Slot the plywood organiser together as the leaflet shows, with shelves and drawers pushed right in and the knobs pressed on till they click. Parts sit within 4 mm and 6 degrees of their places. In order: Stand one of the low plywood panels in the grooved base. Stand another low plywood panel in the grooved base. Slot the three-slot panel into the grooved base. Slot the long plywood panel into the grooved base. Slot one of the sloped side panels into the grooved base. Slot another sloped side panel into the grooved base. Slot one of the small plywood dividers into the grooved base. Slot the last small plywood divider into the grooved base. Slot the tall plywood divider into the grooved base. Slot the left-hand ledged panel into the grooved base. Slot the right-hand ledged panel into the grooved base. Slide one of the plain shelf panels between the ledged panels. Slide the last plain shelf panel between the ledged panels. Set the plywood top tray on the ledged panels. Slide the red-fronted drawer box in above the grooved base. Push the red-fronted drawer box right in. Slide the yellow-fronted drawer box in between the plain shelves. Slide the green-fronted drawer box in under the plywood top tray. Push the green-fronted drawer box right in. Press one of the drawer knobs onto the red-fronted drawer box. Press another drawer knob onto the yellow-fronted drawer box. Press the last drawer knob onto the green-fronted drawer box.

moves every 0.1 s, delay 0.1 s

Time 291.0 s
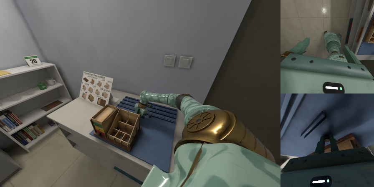C533 R492650380470592476560499420017e555574344 L394552240499600500563500578110e394502167 E449533

hold
hold
R500491500
R499482500
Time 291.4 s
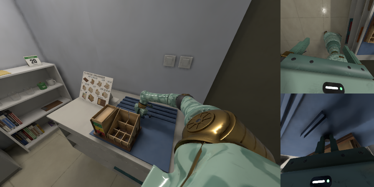C533 R492650380470592476560499420017e555574344 L394552240499600500563500578110e394502167 E449533

R496471499500498496500
R492462497500495492500
R488454495500494488500
R485449492500494486500
